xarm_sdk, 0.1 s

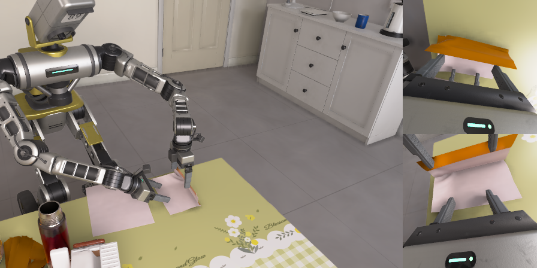R 525 162 16, 18 82 -55, 98 -22 0, 72. L 539 231 75, 0 0 -100, 97 -23 0, 110. Camera 1303 -390 846, -63 58 -51, 64 76 8
right.set_servo_cartesian([525.2, 161.6, 15.7, -179.9, -56.7, 77.5])
right.set_gripper_position(555)
left.set_servo_cartesian([539.2, 231.2, 74.8, 179.9, -0.2, 76.8])
left.set_gripper_position(847)

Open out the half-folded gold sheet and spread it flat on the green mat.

right.set_servo_cartesian([524.2, 160.3, 7.1, -179.5, -55.7, 77.1])
left.set_servo_cartesian([543.9, 250.2, 74.4, 180.0, -0.1, 76.8])
